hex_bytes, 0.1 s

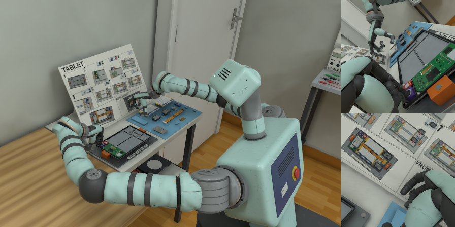R -81 768 1254, -19 94 -28, -83 0 56, 34, tips 13 7 93, 13 72 94, 5 37 62. L -197 787 1047, 17 95 28, -48 33 -81, 0, tips 18 -37 67, 14 -40 105, 5 -37 62. Base. Camera 814, 5 52 86, 100 -10 0

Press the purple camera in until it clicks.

6F481B7C17F980480B933800800800800800800800800800800810822800800800FFF8008008008037F0808800800800800800800
